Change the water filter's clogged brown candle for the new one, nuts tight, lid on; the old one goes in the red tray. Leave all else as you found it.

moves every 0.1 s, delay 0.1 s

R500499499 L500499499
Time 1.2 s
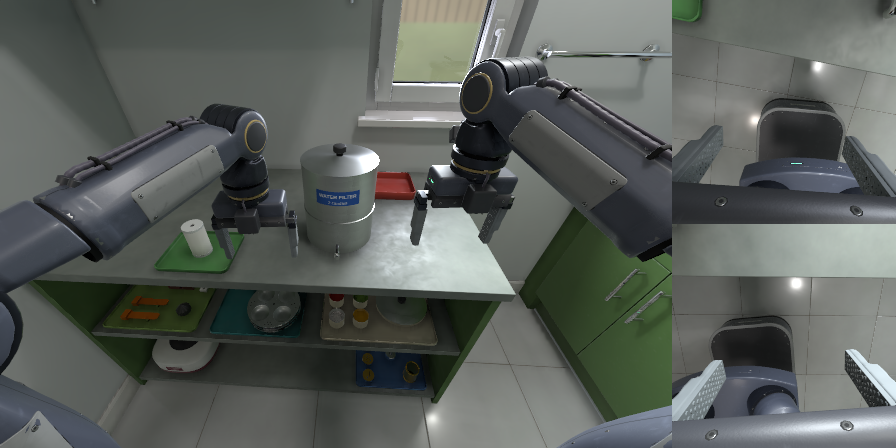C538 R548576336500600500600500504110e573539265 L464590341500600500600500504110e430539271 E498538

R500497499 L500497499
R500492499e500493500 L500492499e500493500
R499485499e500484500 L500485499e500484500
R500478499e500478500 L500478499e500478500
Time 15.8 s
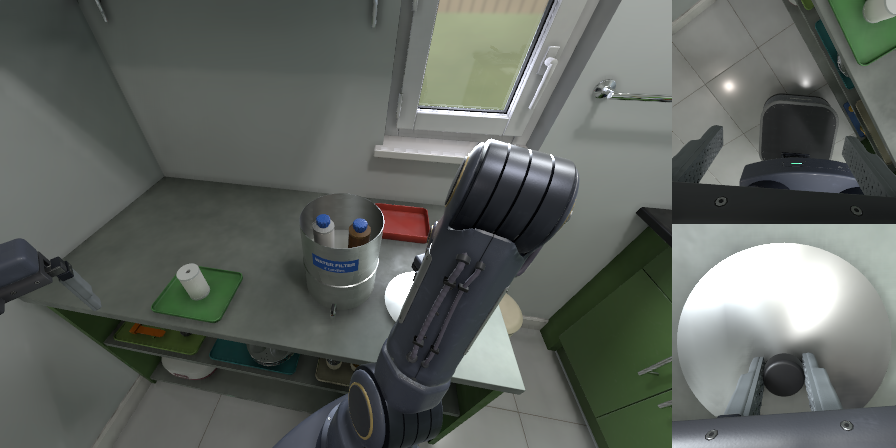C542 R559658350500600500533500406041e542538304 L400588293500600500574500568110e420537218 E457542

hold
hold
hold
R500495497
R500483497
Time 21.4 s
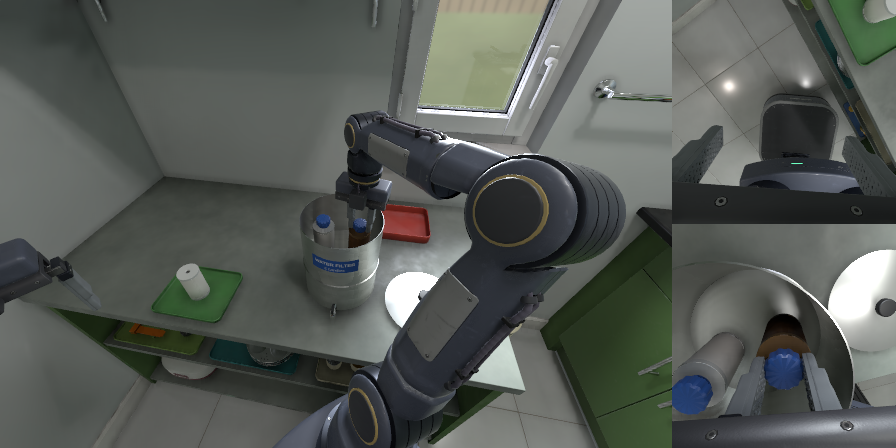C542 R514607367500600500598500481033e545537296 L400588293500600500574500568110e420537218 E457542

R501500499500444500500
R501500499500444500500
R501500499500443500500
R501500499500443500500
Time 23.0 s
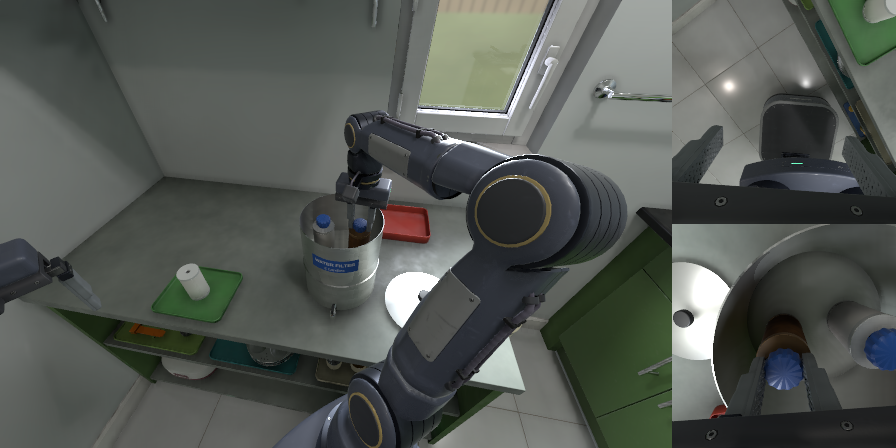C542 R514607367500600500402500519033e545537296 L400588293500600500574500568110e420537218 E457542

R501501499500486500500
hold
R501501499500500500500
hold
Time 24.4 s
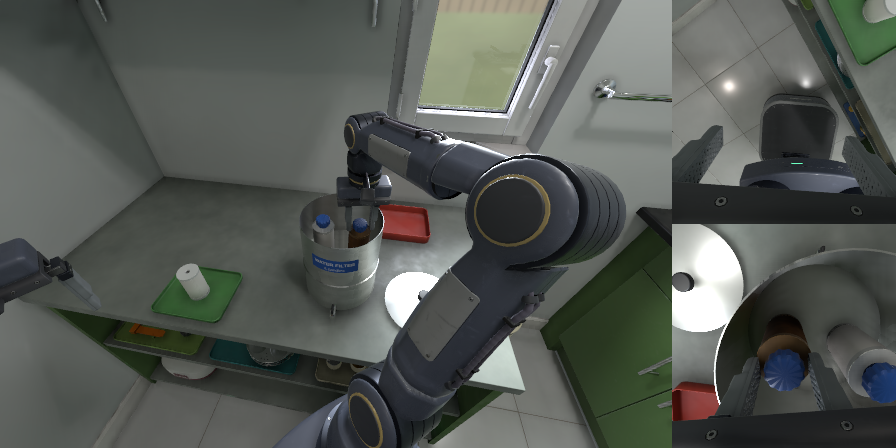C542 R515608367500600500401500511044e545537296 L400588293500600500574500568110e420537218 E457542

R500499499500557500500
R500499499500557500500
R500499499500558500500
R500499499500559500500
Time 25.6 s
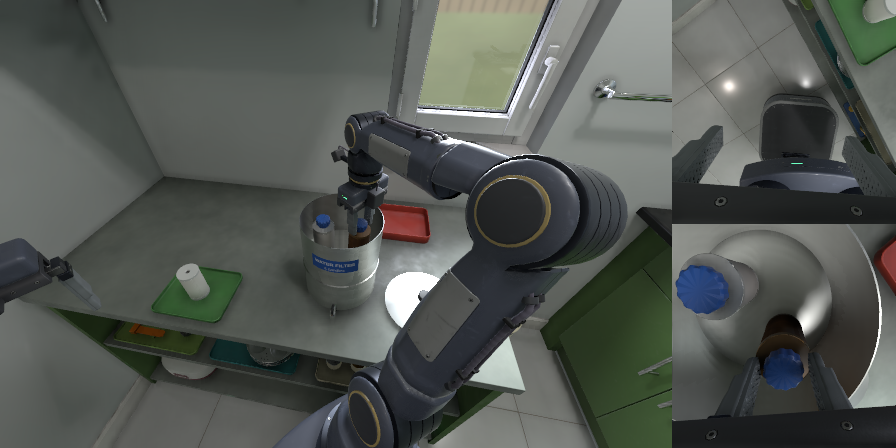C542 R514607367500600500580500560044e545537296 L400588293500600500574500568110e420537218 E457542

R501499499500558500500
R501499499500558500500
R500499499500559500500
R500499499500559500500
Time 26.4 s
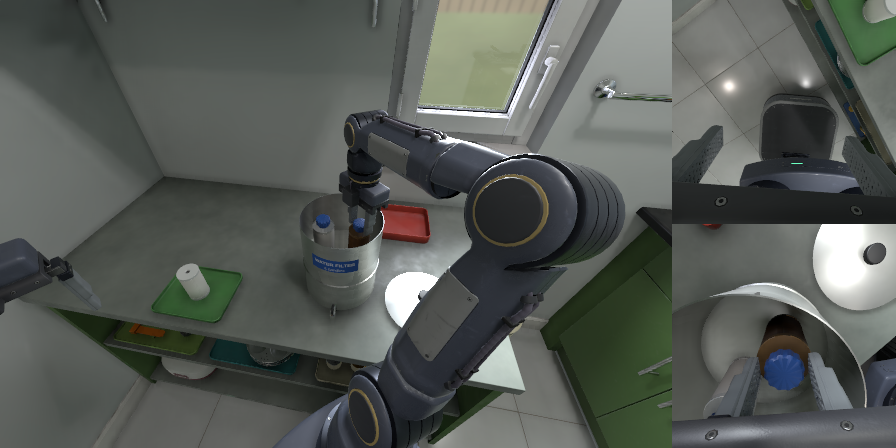C542 R514607367500600500552500415044e545537296 L400588293500600500574500568110e420537218 E457542

R500499498500554500500
R500499498501536500500
hold
R501499499500502500500
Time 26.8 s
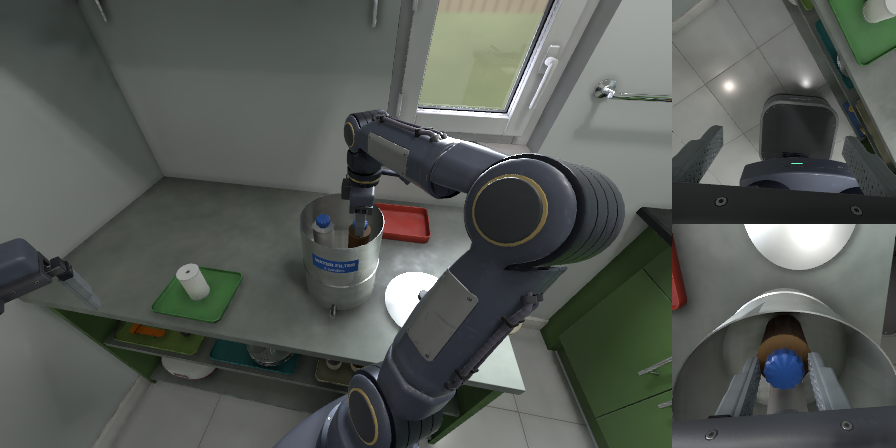C542 R514607367500600500483500401044e545537296 L400588293500600500574500568110e420537218 E457542

R501499499500500500478
R500500499
hold
hold
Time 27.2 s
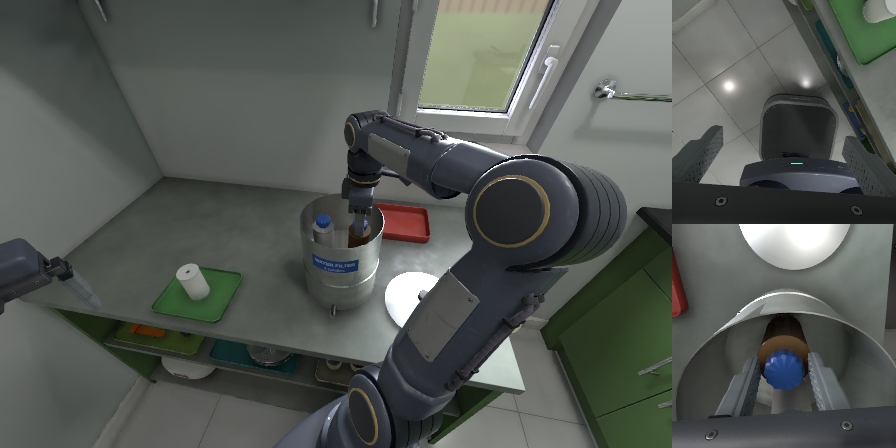C542 R515607367500600500481500402044e545537296 L400588293500600500574500568110e420537218 E457542

hold
hold
R500499499500496500500
R500499499500477500500
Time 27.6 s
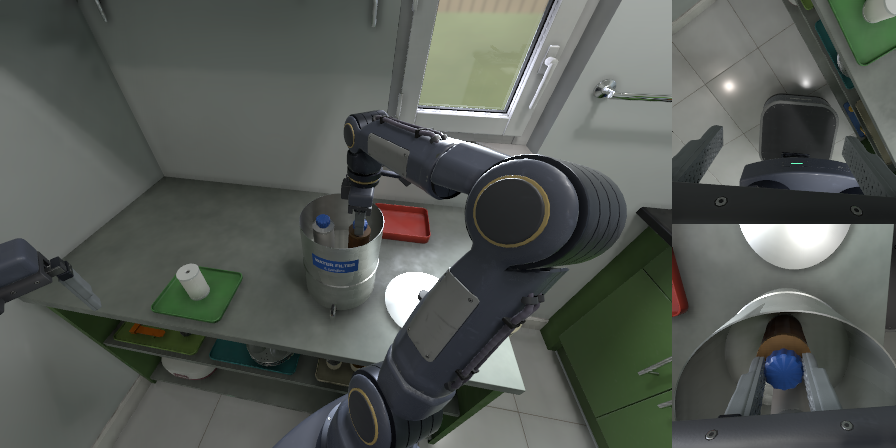C542 R514607367500600500481500402033e545537296 L400588293500600500574500568110e420537218 E457542

R500499499500456500500
R500499499500444500500
R501499499500442500500
R501499499500441500500
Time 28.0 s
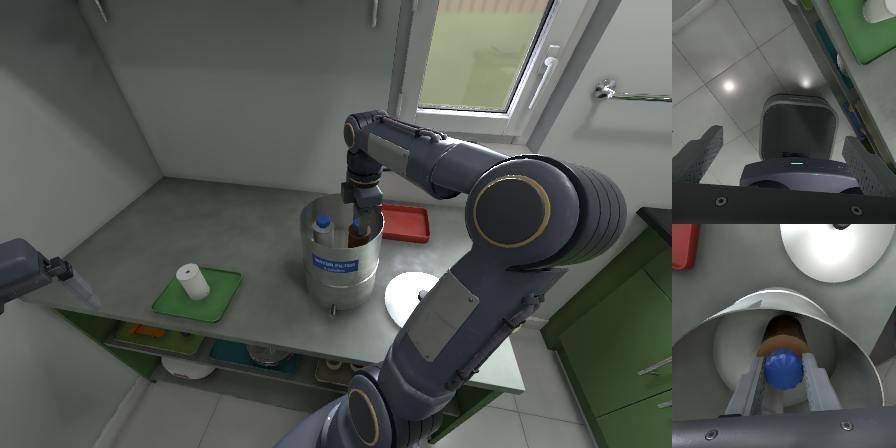C542 R514607367500600500532500405033e545537296 L400588293500600500574500568110e420537218 E457542

R501499499500441500500
R500499499500442500500
R500500499500442500500
R500500499500442500500
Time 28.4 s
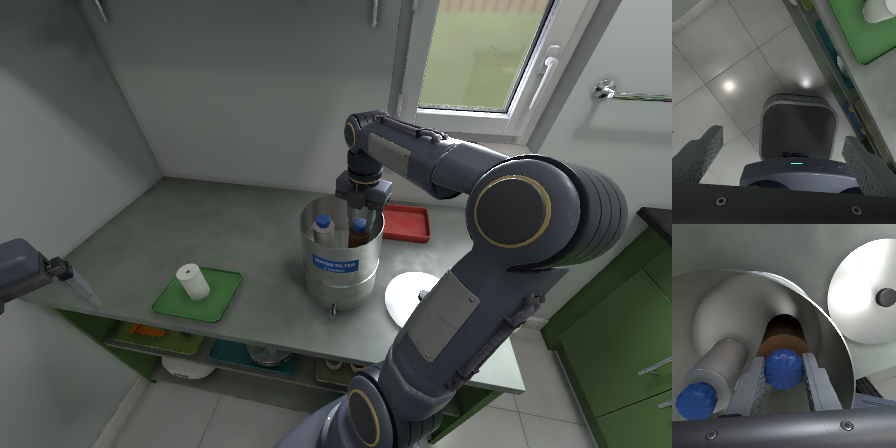C542 R514607367500600500592500461033e545537296 L400588293500600500574500568110e420537218 E457542

R501500499500442500500
R501500499500441500500
R501500499500443500500
R501500499500443500500
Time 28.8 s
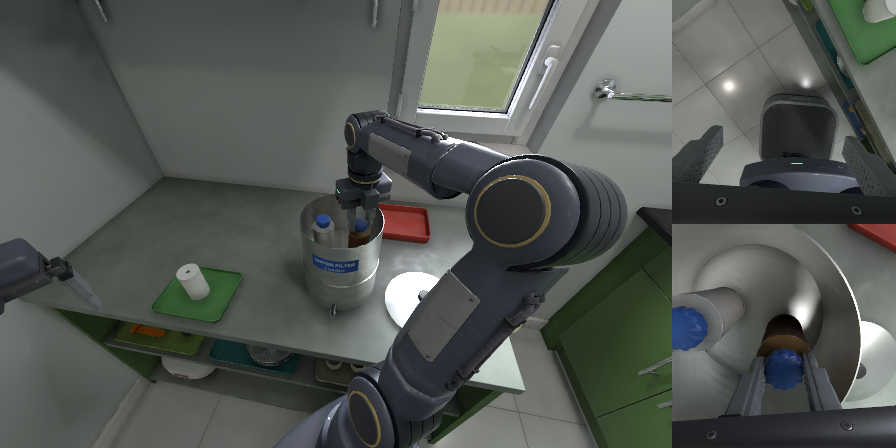C542 R514607367500600500586500551033e545537296 L400588293500600500574500568110e420537218 E457542

R501500499500441500500
R501500499500441500500
R501500499500441500500
R501500499500442500500
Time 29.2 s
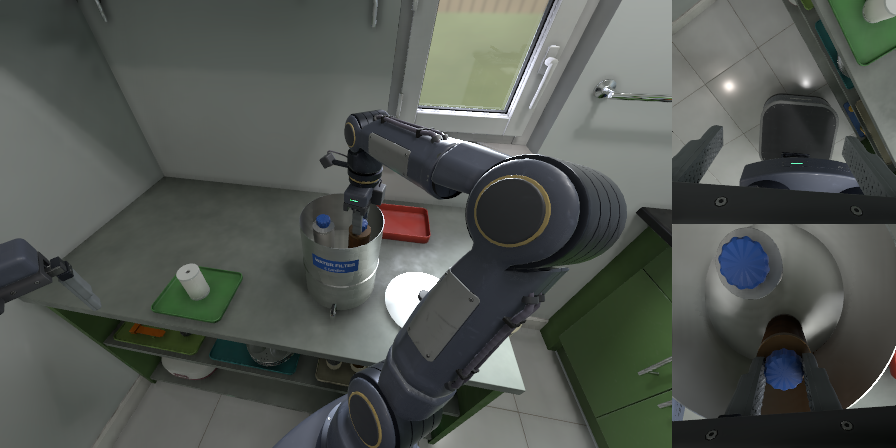C542 R514607367500600500530500595033e545537296 L400588293500600500574500567110e420537218 E457542

R501500499500441500500
R501501499500442500500
R501501499500442500500
R501501499500442500500
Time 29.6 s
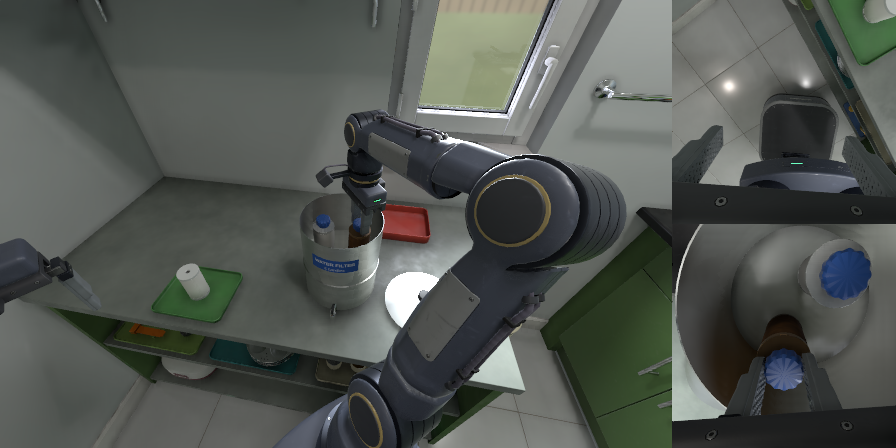C542 R514607367500600500449500586033e545537296 L400588293500600500574500567110e420537218 E457542

R501501499500441500500
R501501499500441500500
R501501499500446500500
R501501499500464500500
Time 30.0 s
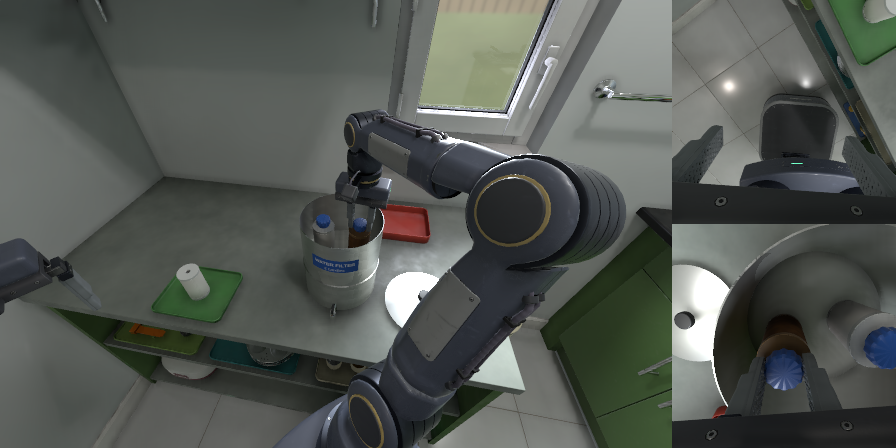C542 R514607367500600500402500521033e545537296 L400588293500600500574500568110e420537218 E457542

hold
hold
R501501499500500500500
hold
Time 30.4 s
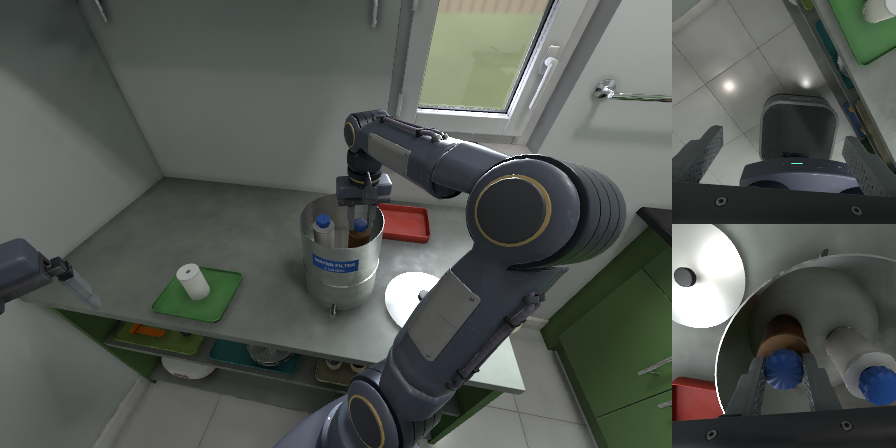C542 R514607367500600500401500489033e545537296 L400588293500600500574500568110e420537218 E457542

hold
R501501499500501500511
hold
hold
hold
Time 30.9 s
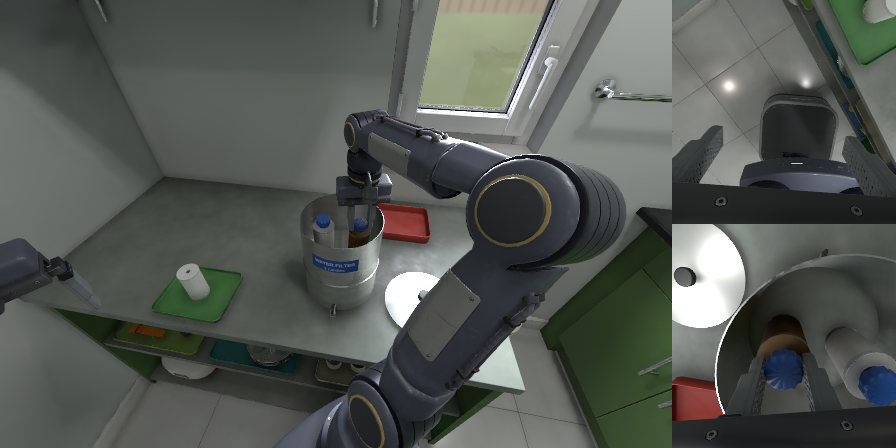C542 R515607367500600500401500489040e545537296 L400588293500600500574500568110e420537218 E457542

hold
hold
R500499499501504500500
R500499499501523500500
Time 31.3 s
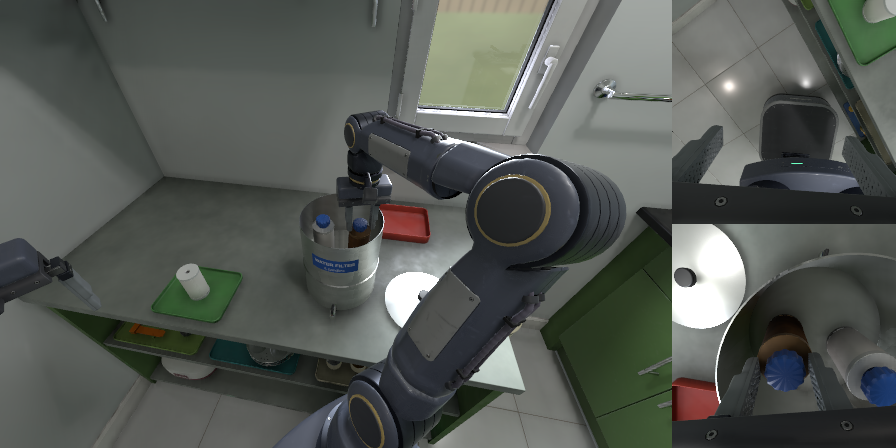C542 R515607367500600500401500489044e545537296 L400588293500600500574500567110e420537218 E457542

R500499499500544500500
R500499499500555501500
R500499499500559500500
R500499499500558500500
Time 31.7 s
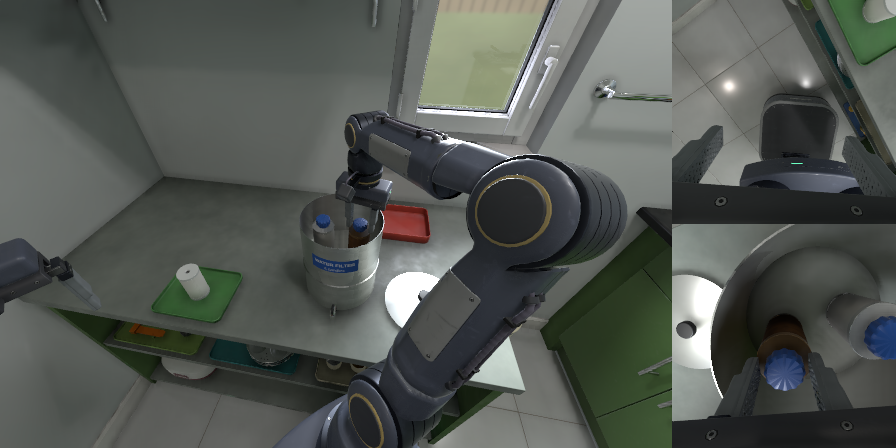C542 R515607367500600500413500549044e545537296 L400588293500600500574500567110e420537218 E457542

R500499499500559500500
R500499499500559500500
R500499499500559500500
R500499499500558500500
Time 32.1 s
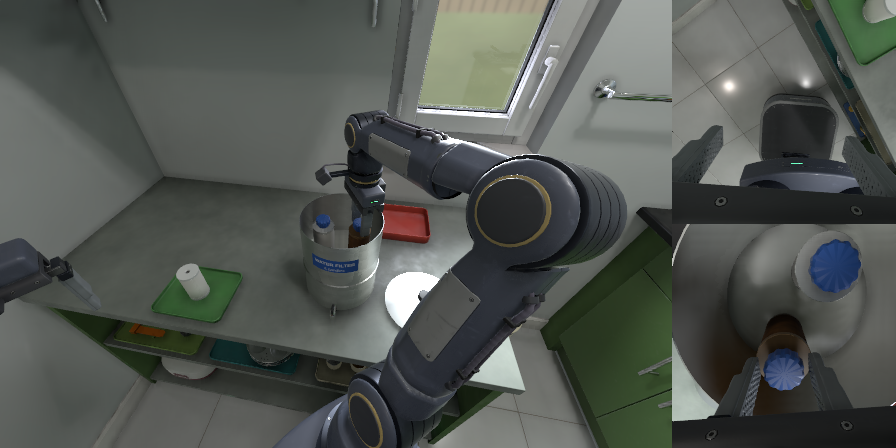C542 R514607367500600500478500597044e545537296 L400588293500600500574500568110e420537218 E457542

R500499499500559500500
R500499499500559500500
R500499499500558500500
R501499499500558500500
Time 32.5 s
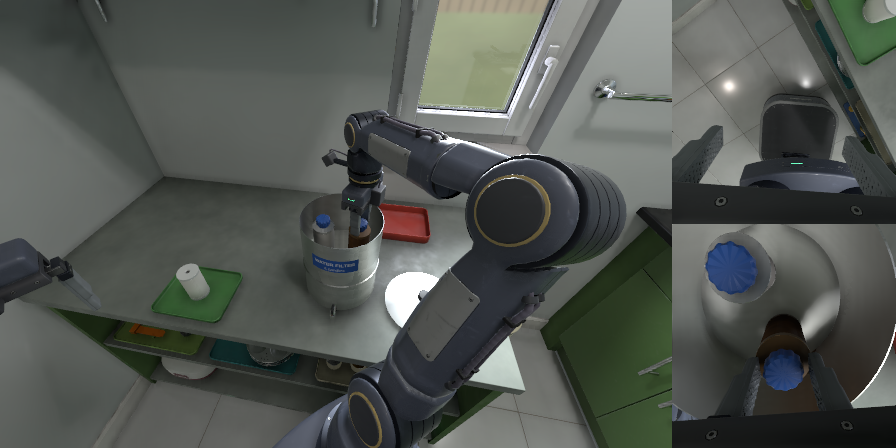C542 R514607367500600500558500582044e545537296 L400588293500600500574500568110e420537218 E457542

R501499499500559500500
R500499499500559500500
R500499498500558500500
R500499498500558500500
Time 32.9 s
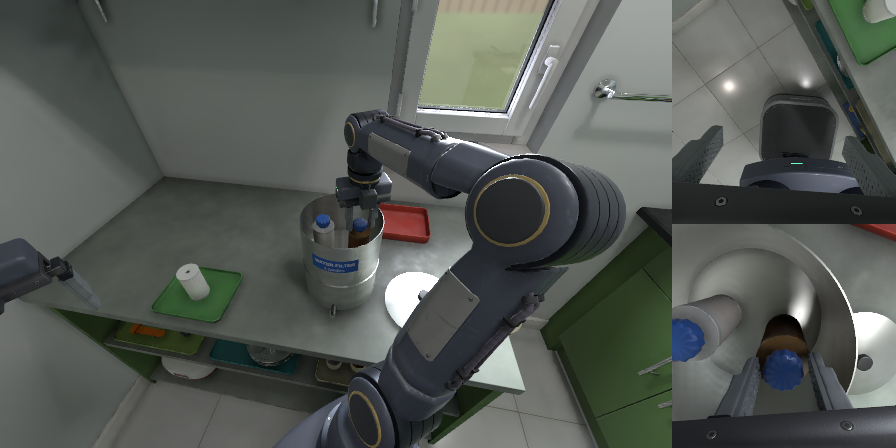C542 R514607367500600500599500512044e545537296 L400588293500600500574500567110e420537218 E457542

R500499499500559500500
R500499499500559500500
R501499499500558500500
R501499499500559500500
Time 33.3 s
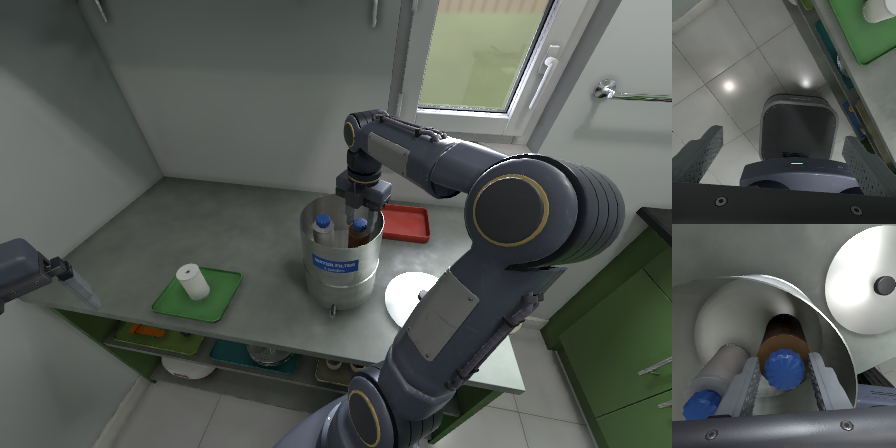C542 R514607367500600500575500434044e545537296 L400588293500600500574500568110e420537218 E457542

R500499499501558500500
R500499499501558500500
R500499498500555500500
R500499499500534500500
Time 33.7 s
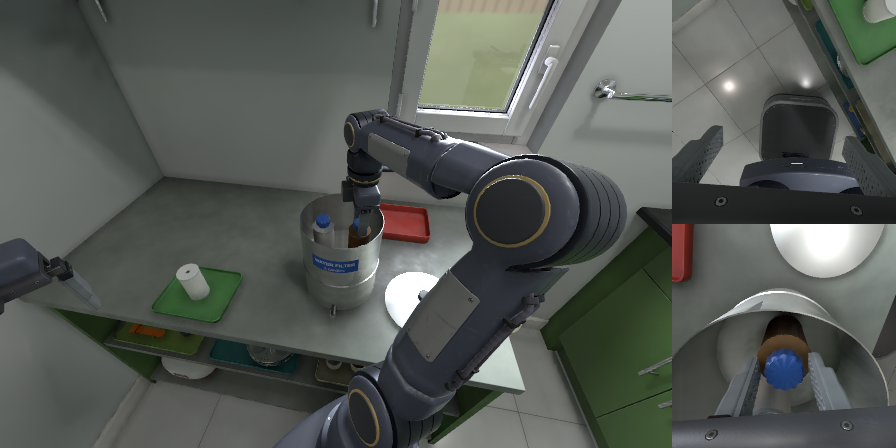C542 R515607367500600500502500400044e545537296 L400588293500600500574500568110e420537218 E457542

R500499499500514500500
hold
R501499499500500500478
hold
R500500499
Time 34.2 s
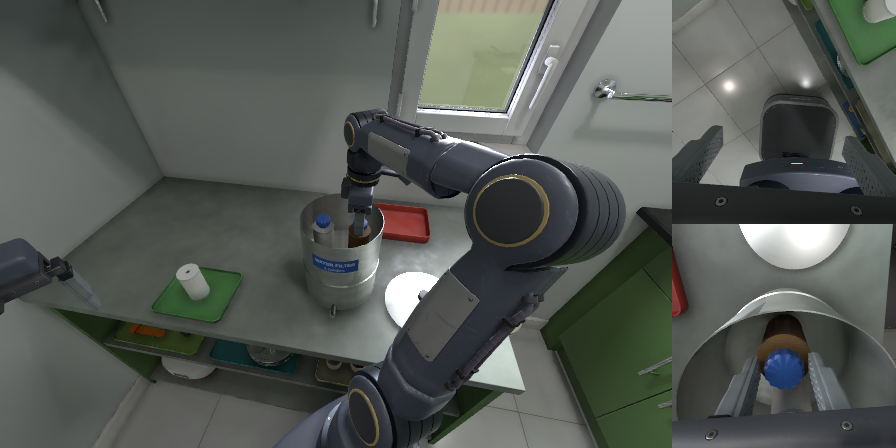C542 R515607367500600500481500402044e545537296 L400588293500600500574500568110e420537218 E457542

hold
hold
hold
R500500499501496500500
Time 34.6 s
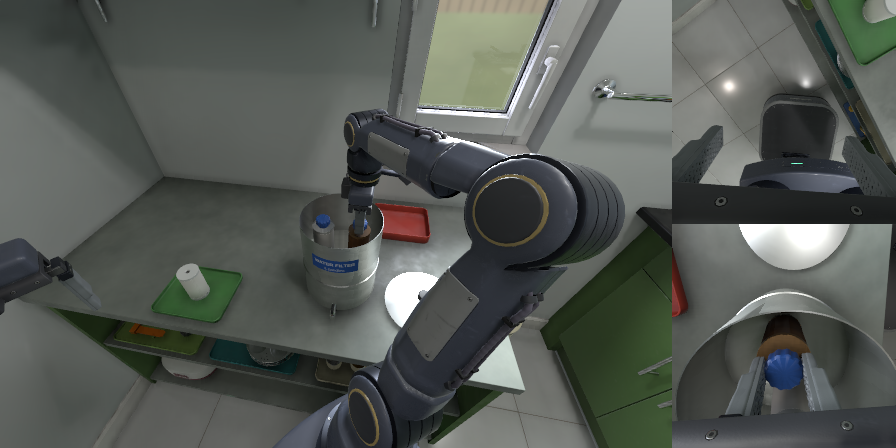C542 R514607367500600500481500402032e545537296 L400588293500600500574500567110e420537218 E457542

R500500499501477501500
R500500499500456500500
R500500499500443500500
R500500499500441501500
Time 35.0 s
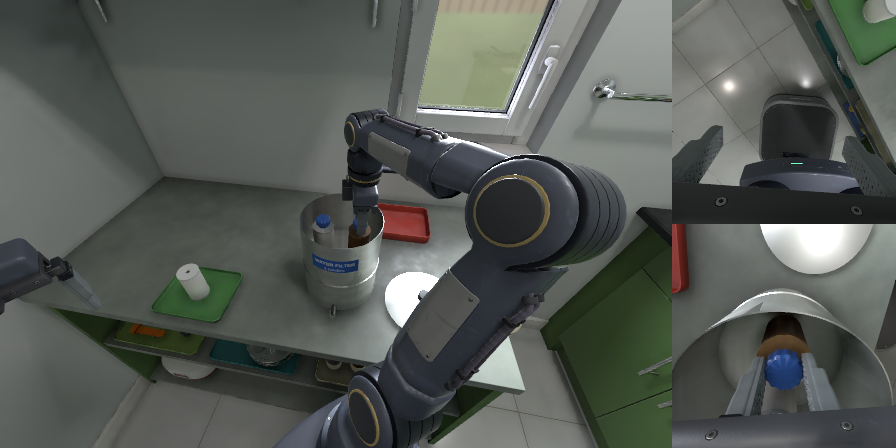C542 R514607367500600500522500403032e545537296 L400588293500600500574500568110e420537218 E457542

R500500499500442500500
R500500499500442500500
R500500499500441500500
R500500499500441500500
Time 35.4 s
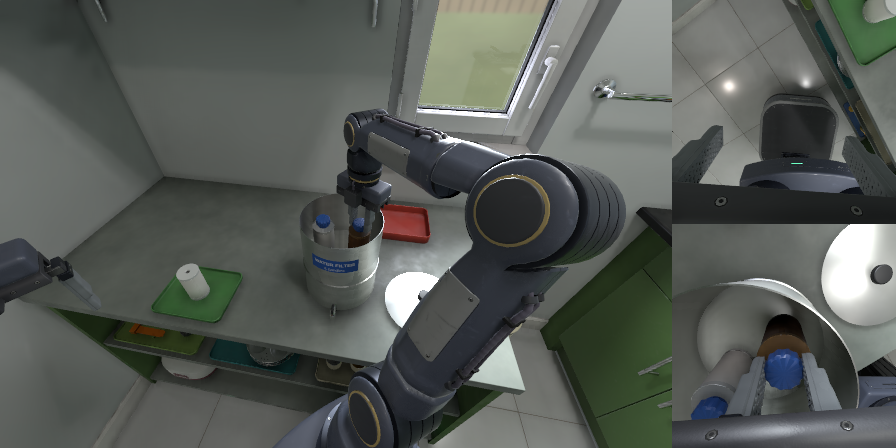C542 R514607367500600500587500451032e545537296 L400588293500600500574500567110e420537218 E457542

R500500498500442500500
R500500498500442500500
R501501498500441500500
R501501498500441500500
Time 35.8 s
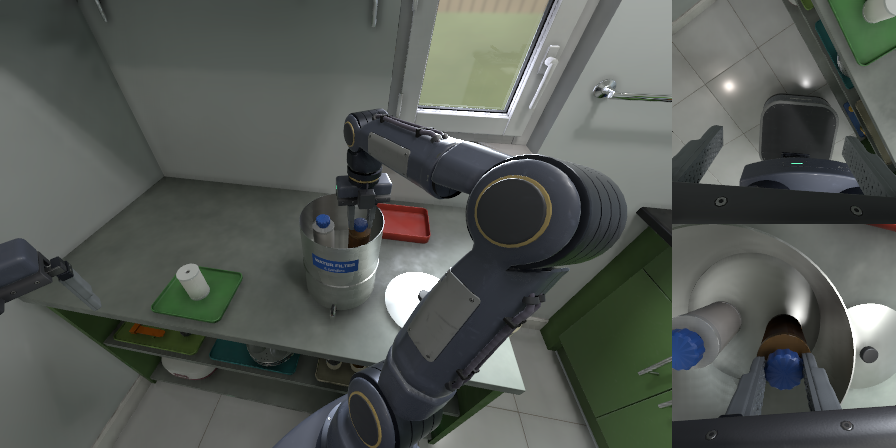C542 R514607367500600500598500522032e545537296 L400588293500600500574500567110e420537218 E457542

R501501499500442500500
R501501499500442500500
R501501499500442500500
R501501499500442500500
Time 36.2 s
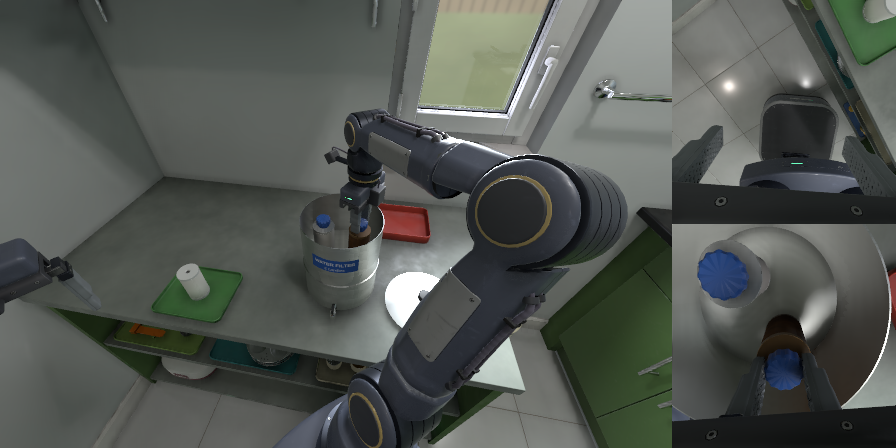C542 R514607367500600500549500587032e545537296 L400588293500600500574500567110e420537218 E457542

R501501499500440500500
R501501499500441500500
R501501499500442500500
R501501499500442500500
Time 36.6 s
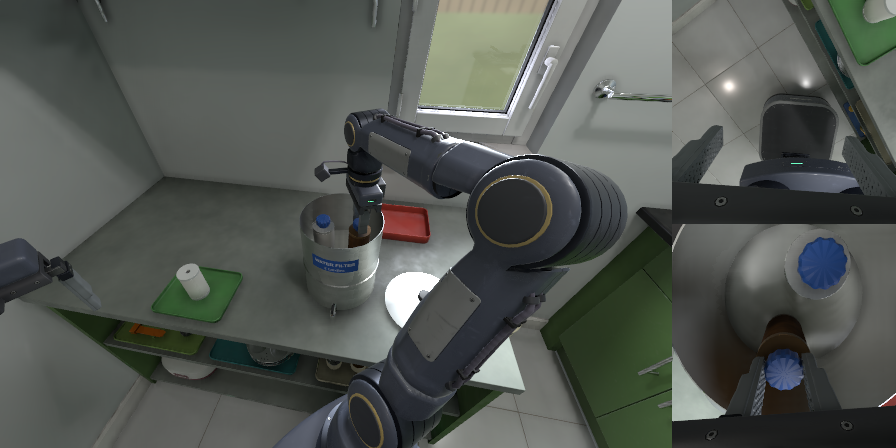C542 R514607367500600500468500595032e545537296 L400588293500600500574500567110e420537218 E457542

R501501499500441500500
R501502499500441500500
R501502500500442500500
R501502500500445500500
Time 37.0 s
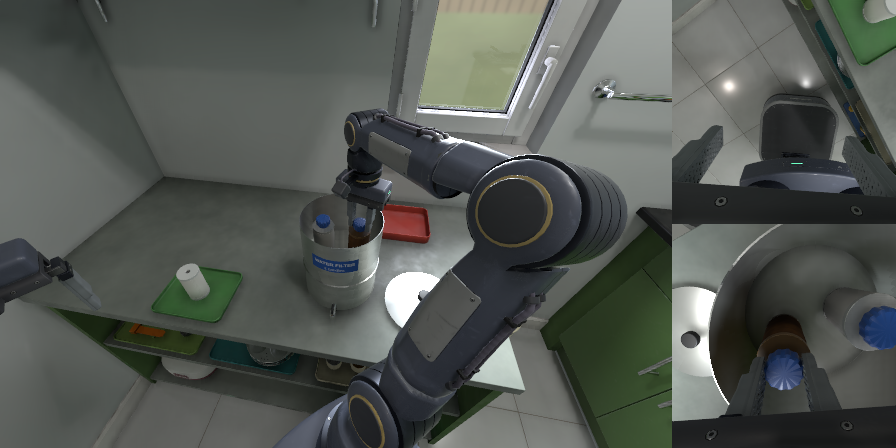C542 R514607367500600500408500540032e545537296 L400588293500600500574500568110e420537218 E457542

R501502500500465500500
hold
hold
R501502500500500500500
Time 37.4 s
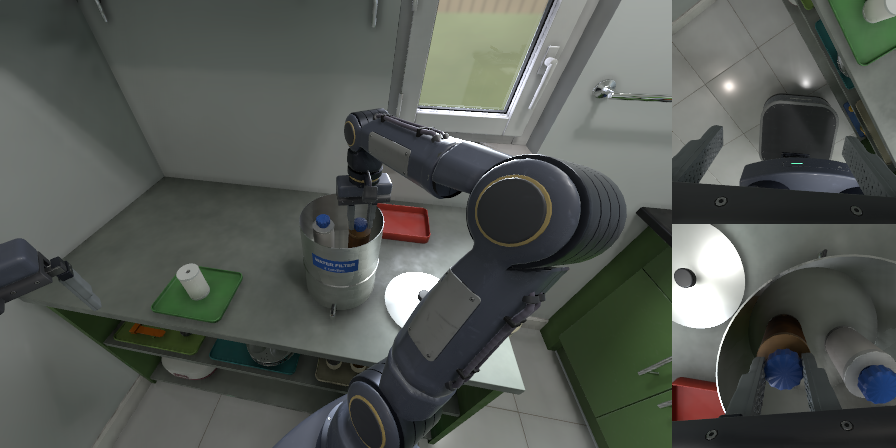C542 R514607367500600500401500489032e545537296 L400588293500600500574500568110e420537218 E457542

hold
hold
R501502500501501500512
hold
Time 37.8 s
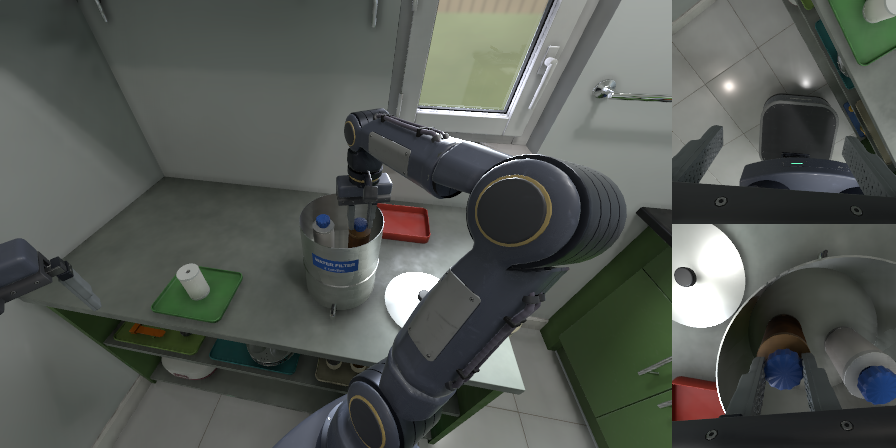C542 R514607367500600500401500488032e545537296 L400588293500600500574500568110e420537218 E457542

hold
hold
R500500499500500500500
hold
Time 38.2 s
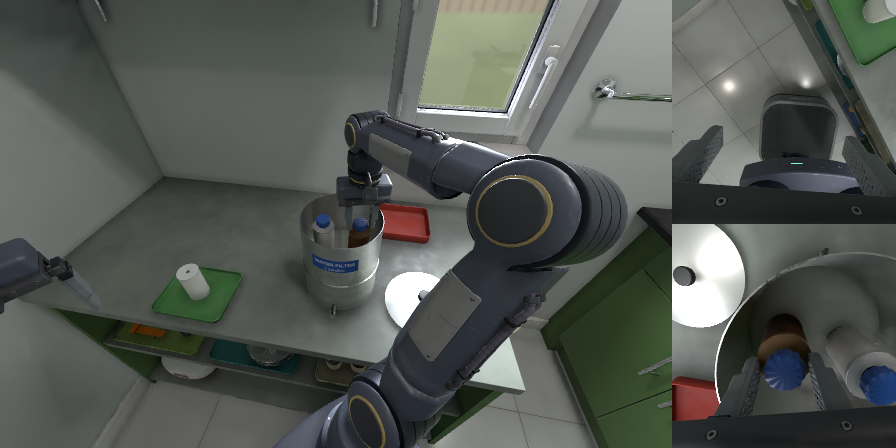C542 R514607367500600500401500489044e546537296 L400588293500600500574500568110e420537218 E457542

R500499499500504500500
R500499499500524500500
R500499499500545500500
R500499499500555500500
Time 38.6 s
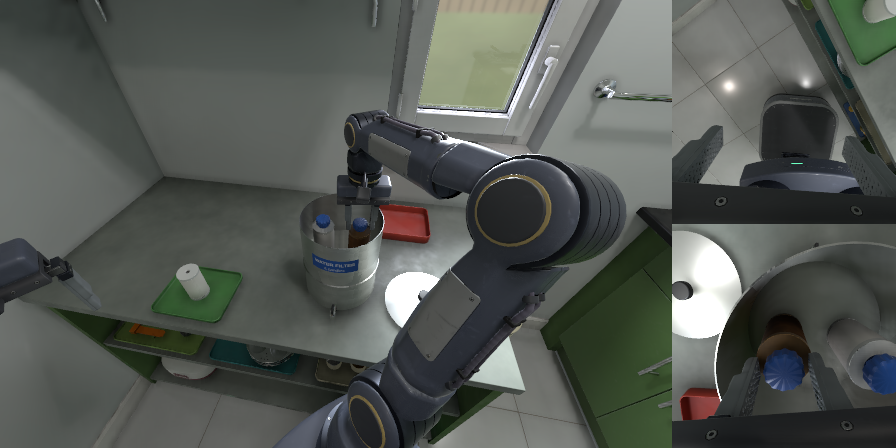C542 R514607367500600500401500511044e545537296 L400588293500600500574500567110e420537218 E457542

R501499499500557500500
R501499499500559500500
R500499498500559500500
R500499498500557500500
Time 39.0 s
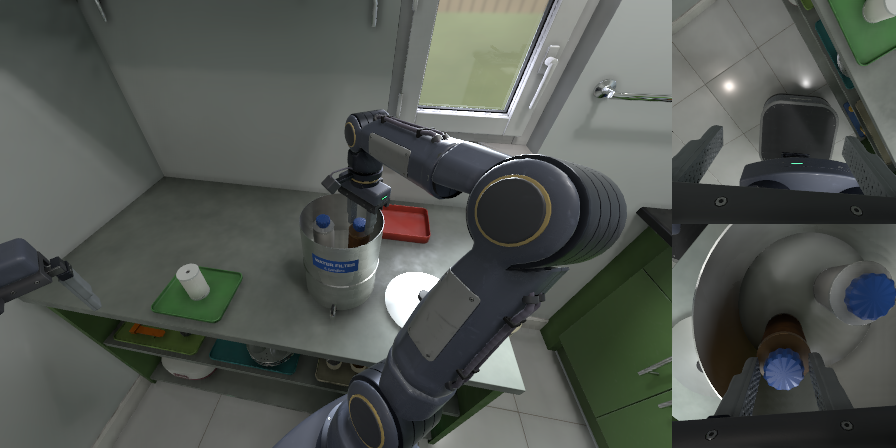C542 R514607367500600500441500581044e545537296 L400588293500600500574500568110e420537218 E457542

R500499499500558500500
R501499499500559500500
R500499499500559500500
R500499499500558500500
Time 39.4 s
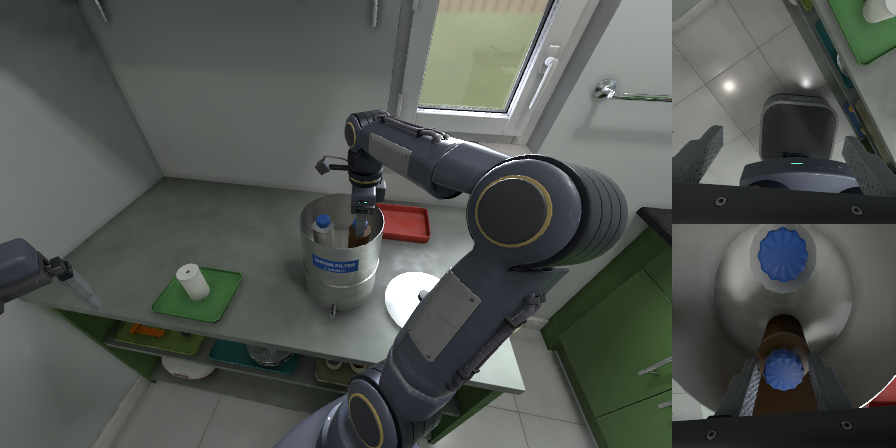C542 R514607367500600500520500598044e545537296 L400588293500600500574500568110e420537218 E457542

R500499499500558500500
R501499499500558500500
R501499499500558500500
R500499499500558500500
